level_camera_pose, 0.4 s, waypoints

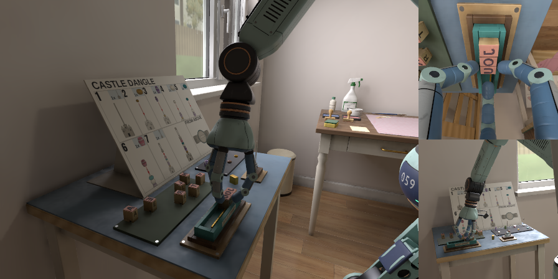R 33 241 435, -11 96 -24, 58 -13 -80, 29, tips 0 -23 146, 20 12 147, -18 10 145. Camera 296, 0 28 96, 100 -1 0
R508560359489596476558487420029t500500500i500500500m500500500

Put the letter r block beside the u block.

R506555360490597478559488420031i501500500m499502501
